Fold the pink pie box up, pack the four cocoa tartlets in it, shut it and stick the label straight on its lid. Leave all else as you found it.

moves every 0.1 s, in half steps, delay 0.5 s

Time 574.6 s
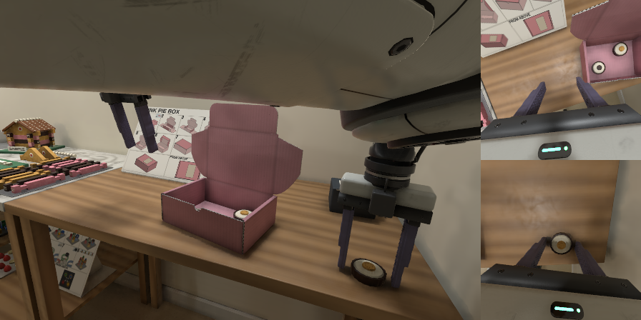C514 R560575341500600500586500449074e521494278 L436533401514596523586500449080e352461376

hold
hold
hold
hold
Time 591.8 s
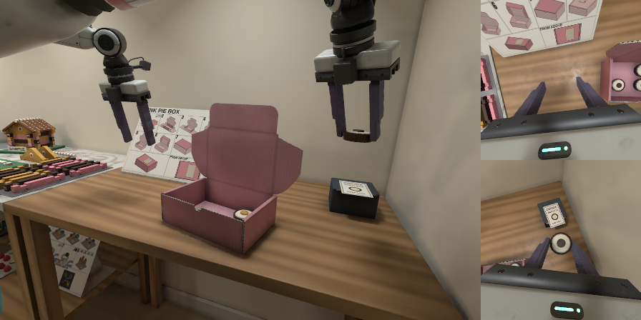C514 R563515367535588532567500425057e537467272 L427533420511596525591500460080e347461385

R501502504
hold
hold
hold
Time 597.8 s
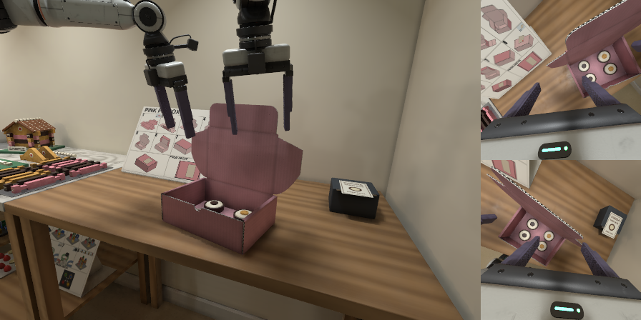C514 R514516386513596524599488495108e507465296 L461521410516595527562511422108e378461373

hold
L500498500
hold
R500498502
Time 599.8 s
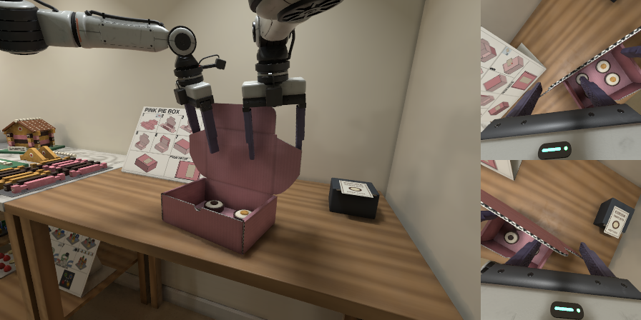C514 R521532387513596523599489488099e509473298 L476532415517594528556514419099e394471368

R488504480509528507500e512486478 L488504480494472491500
R489504482507528505500e509488480 L489504482494474491500
R492502489505518503500 L492502489495484495500
hold
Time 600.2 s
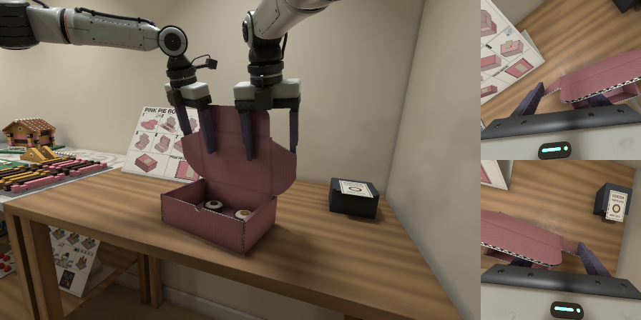C514 R518533382515595526594494467089e515472291 L473533410518594529573507432089e389468371

L500502500500498500500
R500500500500502500460 L500502500500498500460
R500500498500502500460 L500500500500498500460
R500500500500500500460 L500500500500498500460
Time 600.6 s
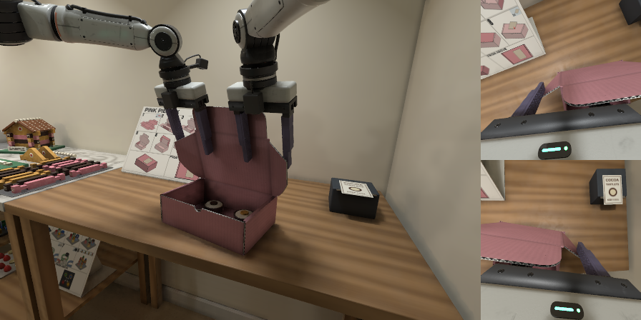C514 R516534378517594529586500449085e518470285 L470534406518594528585500447085e384466372

R500500500
R498500500500500500460 L502500498500500500460
R496500501500502500460 L504500497500500500460
R496500501500500500460 L504500497500500500460
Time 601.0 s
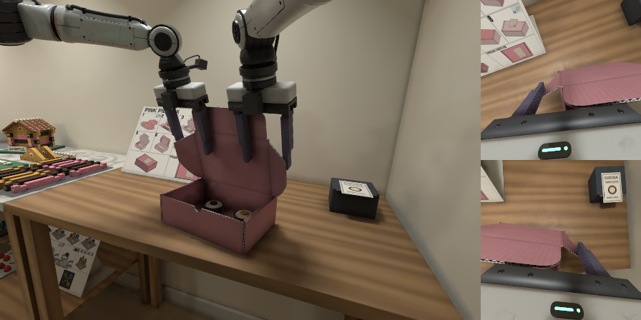C514 R516534378517594529586500448085e518470285 L470534406517594528585500447085e384466372

R498500502500500500460 L502500498500502500460
R496500503500500500466 L503500495500502498466
hold
hold
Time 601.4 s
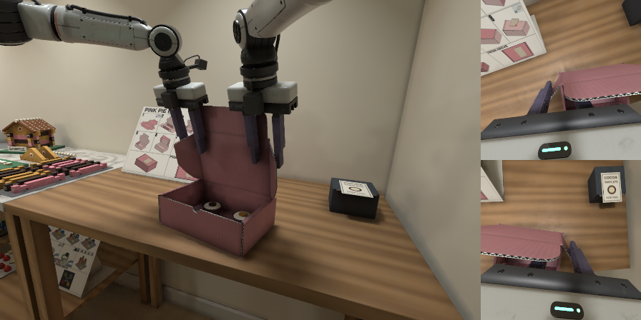C514 R516534378517594528585500448046e518470285 L470534406517594528586500448046e385466372

hold
hold
hold
R498504498502500500500 L500502500502500500500
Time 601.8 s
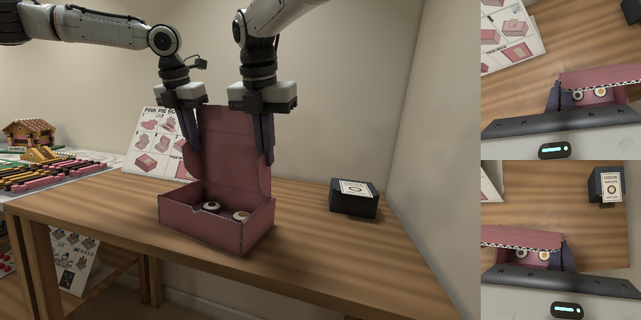C514 R516534378517594528585500448003e518470285 L470534406518594528585500447003e384466372

R494510491513500492500 L495508493513498492500e476480502
R489516482524500484500 L489516484526498485500
R488522476529500481500 L486520478530500483500
R488524478528500483500 L484524478528500483500
R488528480524502484500e517508469 L484526480526500485500
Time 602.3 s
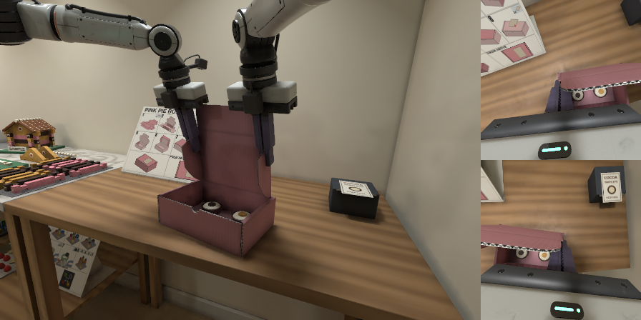C514 R516534378517594528585500448002e518470285 L470534406517594528585500448002e384466372

R488530480524502484500e513512480 L486528480524500486500
R491534481524500484500e512524486 L487532482524498484500
R493536483524500484500e511534492 L489534484526498483500
R493536485524502486500 L489536486524500486500
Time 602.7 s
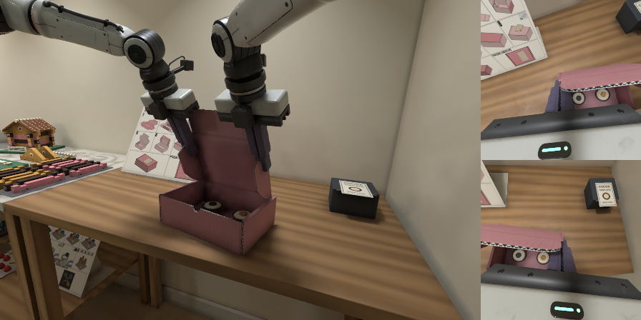C514 R514537374529583547586500448002e525471273 L468537402529583547585500448002e376459373

R494538487524502486500 L492536487524500486500
R496538490524500484500 L494538489524500484500
R497538492522500486500 L496536490522500484500e526570512
R499526496511500492500 L497524494513500492500e512550510
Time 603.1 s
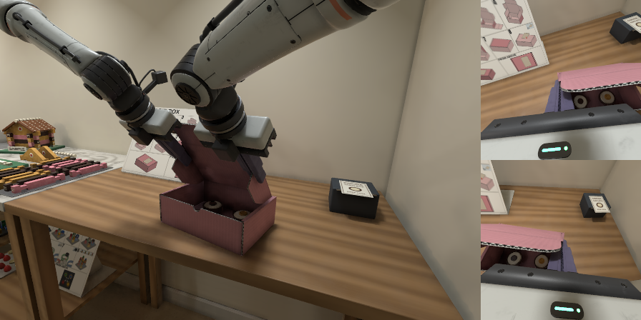C514 R511541371538567563586500448002e527474269 L465541398538567563585500448002e376459373

R500514500500500500520 L500512498500500500520
hold
hold
R502508502494500501500
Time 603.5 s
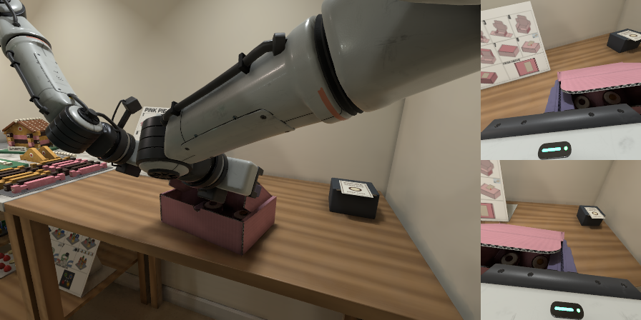C514 R509547368546545577586500448002e529486270 L463548395546545576585500448002e384468373

R504500501 L501498504500500500500
L500498502
hold
hold
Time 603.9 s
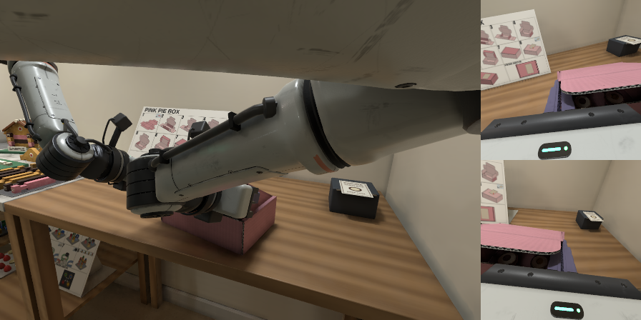C514 R509550367548538580586501448012e529491271 L463551394548539579585500448022e386475374

R502490500 L486466478e477496510
R502480500502500498500 L471432460498500500500e461476511
R500476500504500497500 L455424475493500505500
R500478500504500499478 L449428499486500511478
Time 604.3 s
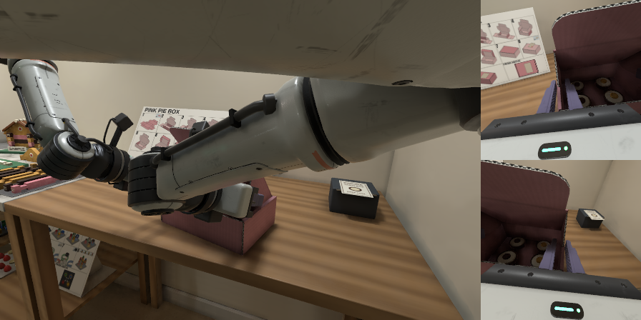C514 R509551367548539579586500448022e529491271 L463551394548539579585500448022e385475375

R498486500502500500500 L459432519478498514500
L473430533472498517500e411436489
Re497494507 L500426536471500519500e438442482
L525426528470500517500e478456479
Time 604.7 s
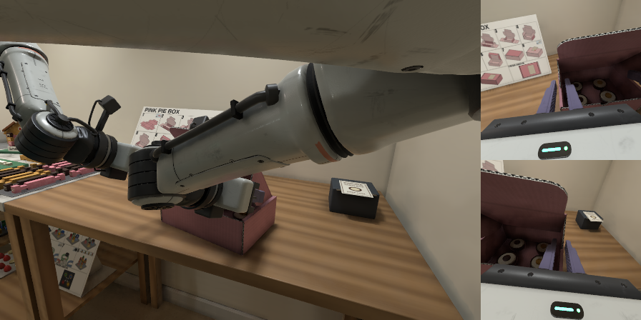C514 R509547367548538579585500448022e529489270 L457539389548542577585500448022e377469376

L549444502468500518500
L564466473468500518500
L569484454471500519500
L562496447472500517500
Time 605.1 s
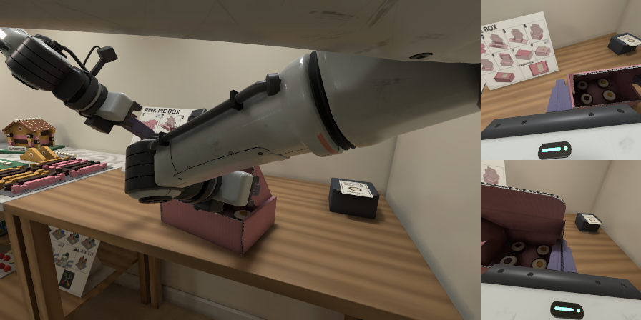C514 R509545367548537579585500448002e529489270 L451525394542559570586501448000e362458376

L531514454480500512500
L498530466485500509500
L483536474489500506500e501506504
L484540476489502506500
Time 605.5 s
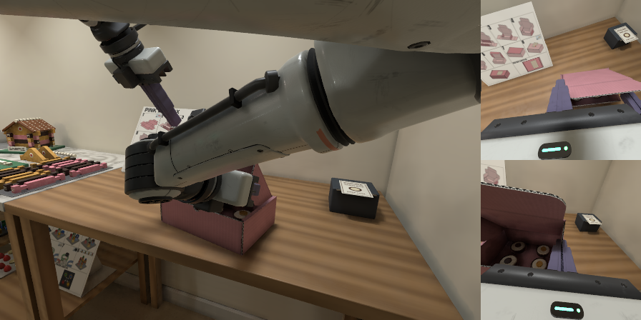C514 R509545367548537579586500448002e529488270 L463514393532579553586500448000e366452372

L489546482489502506500
L492554487491500506500
L495556497
L500552502
